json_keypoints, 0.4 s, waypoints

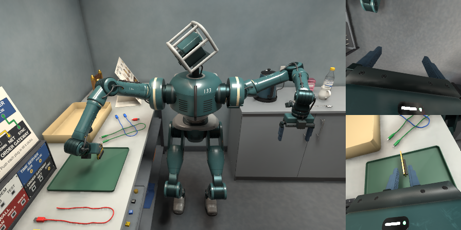R 358 -486 73, -76 -2 -65, -3 100 0, 25. L 295 454 116, 0 0 -100, 0 100 0, 110. Base. Camera 1214 2 750, -87 -10 -49, -9 100 -4
{"right": {"points": [449.1, -483.8, 151.3, 358.7, -508.4, 73.1, 357.4, -463.7, 73.3]}, "left": {"points": [294.9, 454.1, 235.7, 295.1, 519.1, 115.7, 294.9, 389.1, 115.7]}, "base": [0.0, 0.0, 0.000]}

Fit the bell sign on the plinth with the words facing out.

{"right": {"points": [446.6, -486.2, 125.1, 356.2, -510.7, 46.9, 355.0, -466.0, 47.0]}, "base": [-0.2, 0.0, 0.000]}
